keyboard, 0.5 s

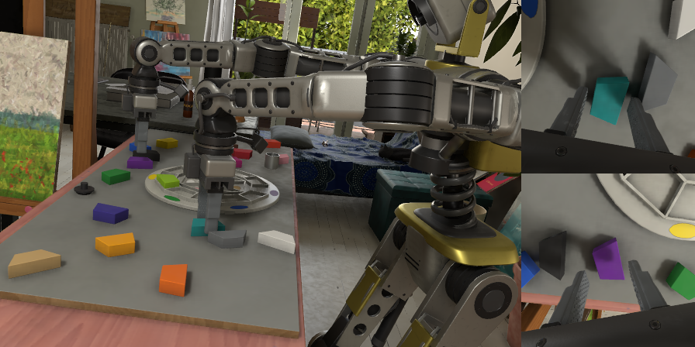R -240 301 1130, 0 100 0, 31 0 -95, 48. L -50 331 802, 1 100 0, 32 0 -95, 49. Base. Camera 1266, 4 29 96, 99 -12 0

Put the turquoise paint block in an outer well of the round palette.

L> r9 x18
